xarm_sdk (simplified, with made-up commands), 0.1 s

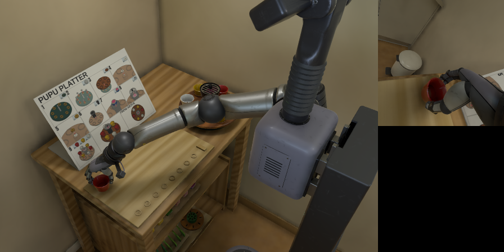R 565 220 42, 0 0 -100, 82 58 0, 48, tips 13 9 104, 20 70 105, 5 69 105, -9 34 52. Base. Camera -109 624 975, 44 -59 -68, -80 -60 0
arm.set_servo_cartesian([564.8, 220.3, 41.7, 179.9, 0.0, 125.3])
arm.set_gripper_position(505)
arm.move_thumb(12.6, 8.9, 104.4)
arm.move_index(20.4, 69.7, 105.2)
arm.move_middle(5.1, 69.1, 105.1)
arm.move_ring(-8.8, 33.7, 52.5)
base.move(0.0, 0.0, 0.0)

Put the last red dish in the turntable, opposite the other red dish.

arm.set_servo_cartesian([564.9, 220.3, 41.8, 179.9, 0.0, 125.3])
arm.set_gripper_position(351)
arm.move_thumb(13.5, 20.0, 103.3)
arm.move_index(19.9, 63.0, 104.3)
arm.move_middle(5.0, 63.8, 104.2)
arm.move_ring(-8.8, 33.7, 50.7)
base.move(-0.1, 0.0, 0.0)
